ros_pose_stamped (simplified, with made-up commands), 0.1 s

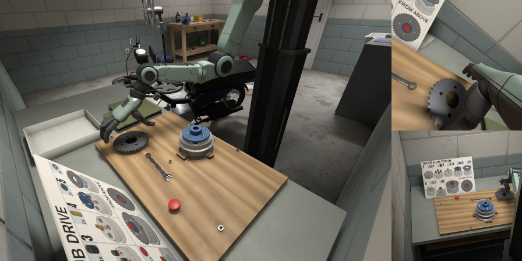R 694 101 69, -2 0 -100, 98 22 -2, 115, tips 20 -44 126, 27 155 126, 5 156 127, -16 156 123. Base. Camera 668 815 534, -29 -77 -56, -93 36 -2
pose: {position: {x: 0.6942, y: 0.1012, z: 0.0687}, orientation: {x: -0.626, y: -0.780, z: 0.008, w: 0.007}}
gripper: {position: 0.1152}
thumb: {thumb_x: 0.0197, thumb_y: -0.0437, thumb_z: 0.1258}
index: {index_x: 0.0272, index_y: 0.1549, index_z: 0.1260}
middle: {middle_x: 0.0055, middle_y: 0.1558, middle_z: 0.1271}
ring: {ring_x: -0.0165, ring_y: 0.1560, ring_z: 0.1228}
base: {forward: 0.0000, left: 0.0000, turn_left: 0.000}

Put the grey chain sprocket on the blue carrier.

pose: {position: {x: 0.6943, y: 0.1013, z: 0.0595}, orientation: {x: -0.626, y: -0.780, z: 0.008, w: 0.007}}
thumb: {thumb_x: 0.0197, thumb_y: -0.0388, thumb_z: 0.1298}
index: {index_x: 0.0272, index_y: 0.1499, index_z: 0.1310}
middle: {middle_x: 0.0055, middle_y: 0.1508, middle_z: 0.1321}
ring: {ring_x: -0.0165, ring_y: 0.1510, ring_z: 0.1268}
base: {forward: -0.0001, left: 0.0000, turn_left: 0.000}
